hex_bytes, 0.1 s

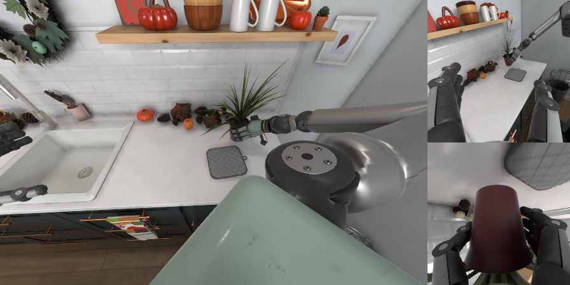R 129 495 549, -63 58 51, -62 2 -78, 82, tips 0 -52 145, 23 44 147, 0 47 147, -23 46 147. L -370 229 161, 69 16 70, 66 25 -71, 126, tips 0 76 145, 23 -74 147, 0 -74 147, -23 -74 147. Camera 1524, 0 74 68, 100 0 0

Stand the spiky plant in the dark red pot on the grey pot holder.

8178CA7E17577FE78777E800800800800800800800800800800800800800800800800800800000800800800800800800800800800800800800
